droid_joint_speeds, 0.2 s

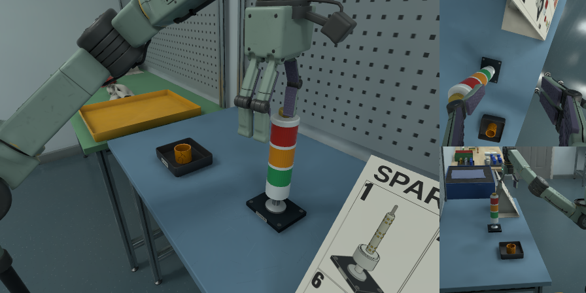R joints -24 125 76 69 61 112 5, 719 -160 281, 1 0 -100, -87 -50 -1, 90. Torso joints 601. Base. Camera 536 -465 429, 27 83 -49, 95 -32 -2

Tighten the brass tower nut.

done
